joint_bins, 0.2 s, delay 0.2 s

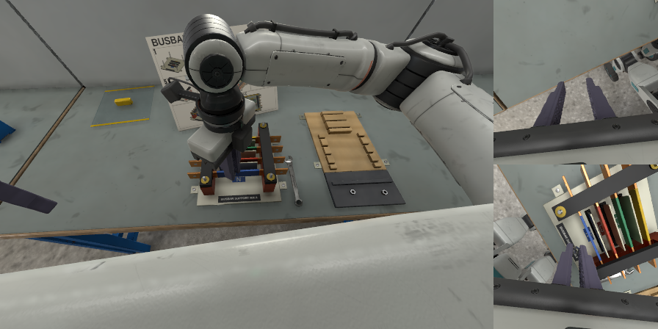R joints 85 14 -80 110 89 -101 -135, 344 -4 111, -1 -1 -100, 78 -63 0, 12. L joints 132 91 -119 128 -83 101 15, 310 390 141, 0 1 -100, -39 -92 0, 41. Torso joints 322. Base. Camera 138 -9 468, 52 -7 -85, -14 -99 0

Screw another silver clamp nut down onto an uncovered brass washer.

127 116 125 114 125 130 113 1 128 127 128 128 128 128 129 81 128 128 128 128
